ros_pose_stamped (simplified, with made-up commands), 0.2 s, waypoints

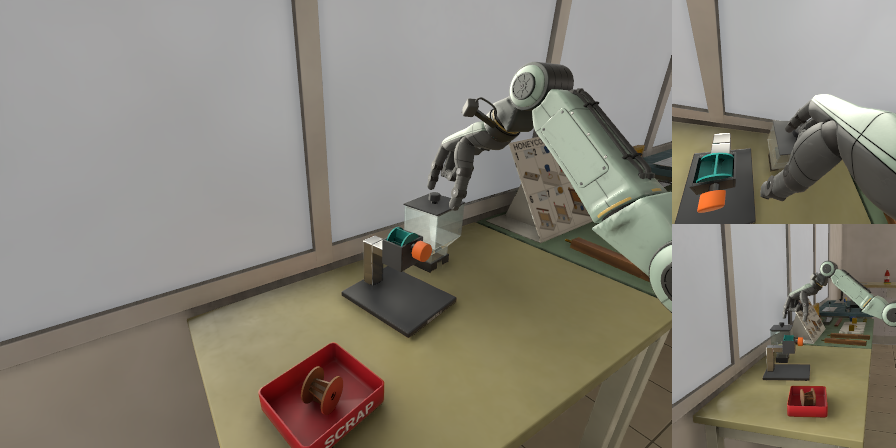R 706 -9 1001, 11 28 -95, 96 -27 3, 65, tips 19 -1 149, 19 113 150, 8 52 89, -13 48 80. Base. Camera 140 484 1260, 84 -36 -41, -41 -91 -5
pose: {position: {x: 0.7057, y: -0.0092, z: 1.0012}, orientation: {x: -0.784, y: -0.601, z: -0.131, w: 0.078}}
gripper: {position: 0.0652}
thumb: {thumb_x: 0.0193, thumb_y: -0.0014, thumb_z: 0.1491}
index: {index_x: 0.0194, index_y: 0.1134, index_z: 0.1505}
middle: {middle_x: 0.0079, middle_y: 0.0524, middle_z: 0.0894}
ring: {ring_x: -0.0130, ring_y: 0.0482, ring_z: 0.0798}
base: {forward: 0.0000, left: 0.0000, turn_left: 0.000}

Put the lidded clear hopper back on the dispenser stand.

pose: {position: {x: 0.7550, y: -0.0383, z: 0.9927}, orientation: {x: -0.642, y: -0.762, z: -0.086, w: -0.001}}
gripper: {position: 0.0651}
thumb: {thumb_x: 0.0194, thumb_y: -0.0011, thumb_z: 0.1491}
index: {index_x: 0.0194, index_y: 0.1135, index_z: 0.1505}
middle: {middle_x: 0.0079, middle_y: 0.0528, middle_z: 0.0886}
ring: {ring_x: -0.0130, ring_y: 0.0481, ring_z: 0.0791}
